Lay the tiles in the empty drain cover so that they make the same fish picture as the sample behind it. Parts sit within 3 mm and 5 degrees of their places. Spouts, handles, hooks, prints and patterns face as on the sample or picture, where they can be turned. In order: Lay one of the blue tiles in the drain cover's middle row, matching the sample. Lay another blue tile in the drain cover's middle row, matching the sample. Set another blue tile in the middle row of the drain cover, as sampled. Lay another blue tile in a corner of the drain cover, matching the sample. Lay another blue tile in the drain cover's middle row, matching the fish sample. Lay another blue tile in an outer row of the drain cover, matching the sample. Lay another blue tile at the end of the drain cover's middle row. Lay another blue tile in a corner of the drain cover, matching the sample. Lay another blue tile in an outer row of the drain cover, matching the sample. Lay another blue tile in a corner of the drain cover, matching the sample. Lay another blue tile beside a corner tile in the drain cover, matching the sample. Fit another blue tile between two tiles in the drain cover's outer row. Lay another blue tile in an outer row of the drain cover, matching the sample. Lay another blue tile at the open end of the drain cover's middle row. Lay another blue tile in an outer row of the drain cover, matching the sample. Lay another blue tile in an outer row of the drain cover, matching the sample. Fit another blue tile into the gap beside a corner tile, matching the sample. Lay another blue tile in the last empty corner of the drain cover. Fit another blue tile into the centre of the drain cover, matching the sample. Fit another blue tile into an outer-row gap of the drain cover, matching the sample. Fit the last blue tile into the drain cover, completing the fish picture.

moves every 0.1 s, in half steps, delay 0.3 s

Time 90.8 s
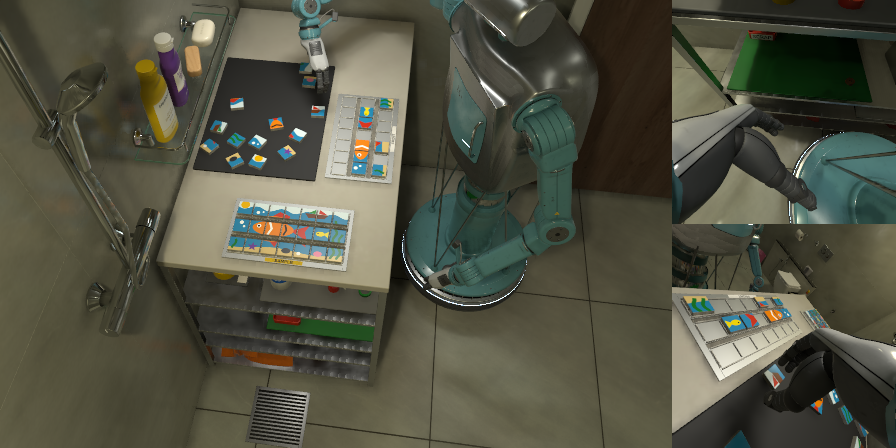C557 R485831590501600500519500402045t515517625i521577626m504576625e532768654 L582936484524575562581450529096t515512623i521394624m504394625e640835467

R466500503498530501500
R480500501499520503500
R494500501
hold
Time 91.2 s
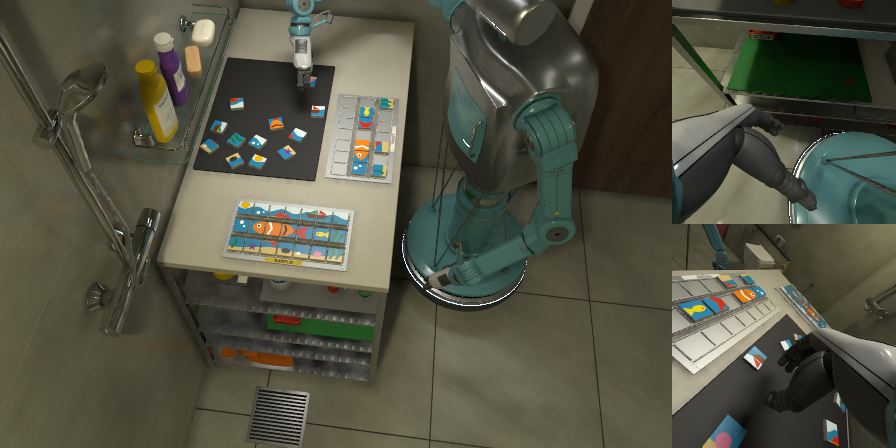C557 R474830591501600500493500400045t515517625i521577626m504576625e530767652 L582936484524575562581450529096t515512623i521394624m504394625e640835467

hold
hold
B500501501
B504507508
B512518522
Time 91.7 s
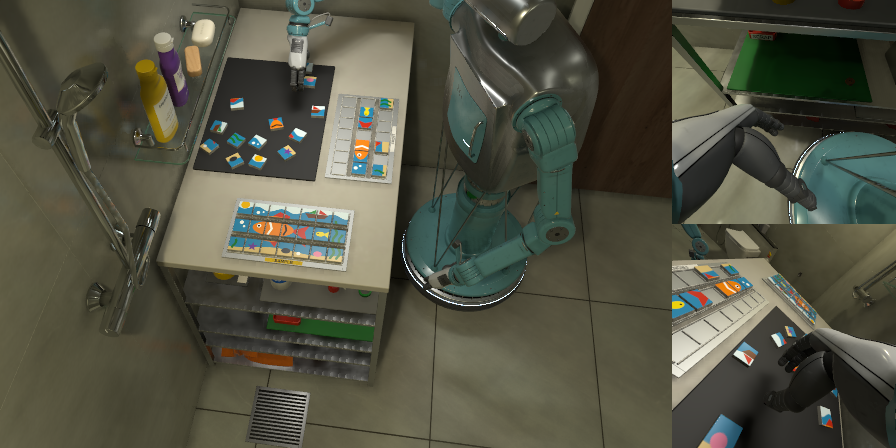C557 R471830591500600500484500401045t515517625i521577626m504576625e530767653 L582936484524575562581450529096t515512623i521394624m504394625e640835467

B521530537
B527540549
B530546555
B530548557
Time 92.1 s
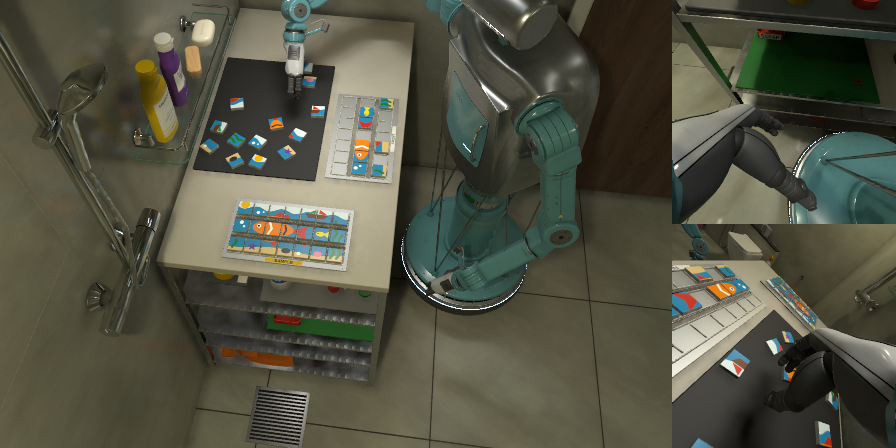C557 R468830579499600499489499401045t515517625i521577626m504576625e526767646 L584936477521575563580450533096t515512623i521394624m504394625e641835464

B529545555
B525538547
B519529535
R500500504500500500500 B511517521
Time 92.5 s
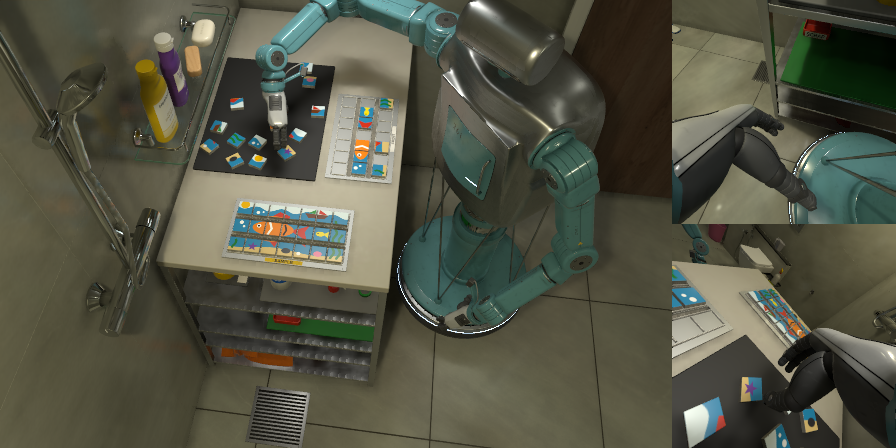C557 R459830529500600500505500400045t515517625i521577626m504576625e506767608 L590936449510575565573450546096t515512623i521394624m504394625e648835446

hold
R500500504
hold
hold
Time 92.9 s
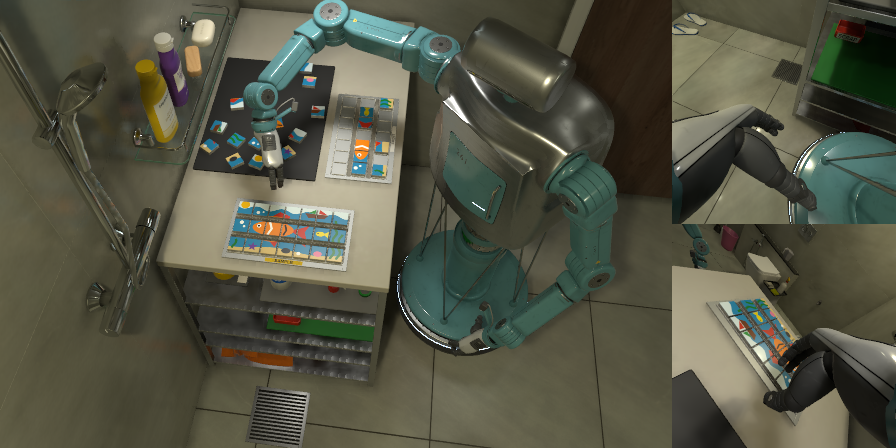C557 R458830501500600501515501401045t515517625i521577626m504576625e496767579 L596936433504575566569450553096t515512623i521394624m504394625e655835435

R501500497
hold
hold
hold
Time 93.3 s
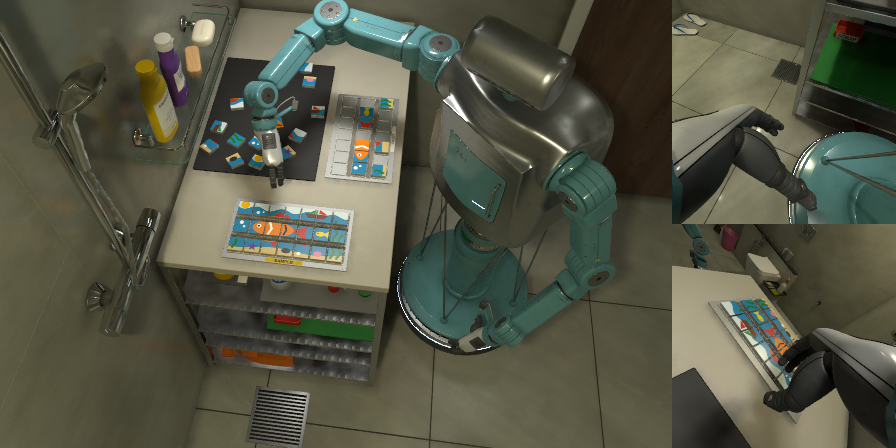C557 R458830503500600500515500401045t515517625i521577626m504576625e496767579 L596936434504575566569450552096t515512623i521394624m504394625e655835435

R494506505500514500500
R486510512500528500500
R477506518500536500500
R470498521500538500500
